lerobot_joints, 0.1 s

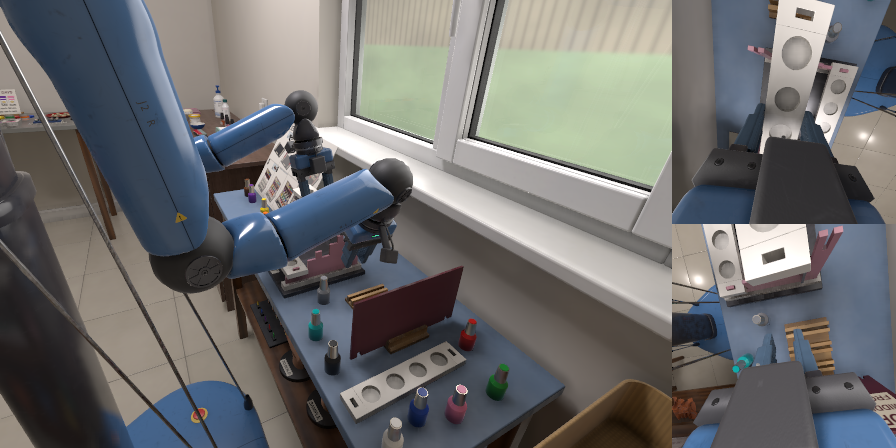R joints -6 3 101 24 -100 -79, 449 -87 133, 0 41 -91, 100 0 0, 28. L joints -12 2 113 9 -106 -76, 457 105 187, 14 -18 -97, -99 0 -14, 52. Torso joints 737. Base. Camera 112 -607 535, 43 78 -46, 88 -47 3
{"right_j1.pos": -5.9, "right_j2.pos": 2.6, "right_j3.pos": 100.7, "right_j4.pos": 24.2, "right_j5.pos": -99.8, "right_j6.pos": -79.4, "right_grip.pos": 30, "left_j1.pos": -11.6, "left_j2.pos": 2.4, "left_j3.pos": 113.3, "left_j4.pos": 8.8, "left_j5.pos": -105.7, "left_j6.pos": -76.2, "left_grip.pos": 55, "t1.pos": 737.3, "forward.pos": 0.0, "left.pos": 0.0, "turn_left.pos": 0.0}

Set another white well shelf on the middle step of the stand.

{"right_j1.pos": -5.8, "right_j2.pos": 2.5, "right_j3.pos": 100.7, "right_j4.pos": 24.2, "right_j5.pos": -99.7, "right_j6.pos": -79.5, "right_grip.pos": 30, "left_j1.pos": -9.4, "left_j2.pos": -0.6, "left_j3.pos": 111.7, "left_j4.pos": 8.4, "left_j5.pos": -107.0, "left_j6.pos": -77.9, "left_grip.pos": 44, "t1.pos": 737.3, "forward.pos": 0.2, "left.pos": -0.1, "turn_left.pos": 0.0}
